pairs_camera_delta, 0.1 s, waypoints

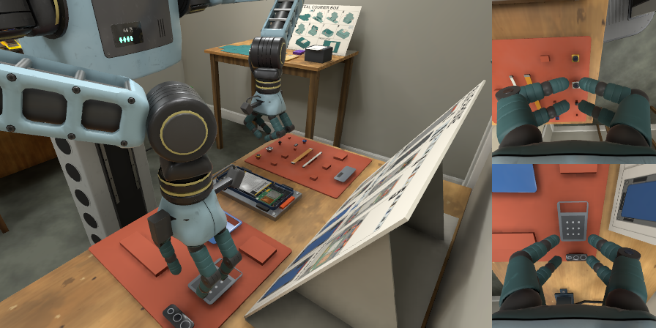R -66 145 424, 1 86 51, 75 33 -57, 39, tips 19 -28 131, 19 27 131, -19 27 131, -19 -28 131. L 57 -63 804, 3 85 53, -74 -34 58, 11, tips 19 13 109, 19 -14 109, -19 -14 109, -19 14 109. Base. Camera 405, -2 -86 -51

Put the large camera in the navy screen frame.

R: position x=+0 y=+0 z=+0 rotation rx=-0.1 ry=+0.0 rz=+0.0 grip=-1 thumb thumb_x=+0 thumb_y=+0 thumb_z=+0 index index_x=+0 index_y=+0 index_z=+0 middle middle_x=+0 middle_y=+0 middle_z=+0 ring ring_x=+0 ring_y=+0 ring_z=+0 | L: position x=+17 y=-4 z=+27 rotation rx=+0.8 ry=-1.8 rz=-1.5 thumb thumb_x=+0 thumb_y=+0 thumb_z=+0 index index_x=+0 index_y=+0 index_z=+0 middle middle_x=+0 middle_y=+0 middle_z=+0 ring ring_x=+0 ring_y=+0 ring_z=+0 | base forward=+1 left=+1 turn_left=+0.0
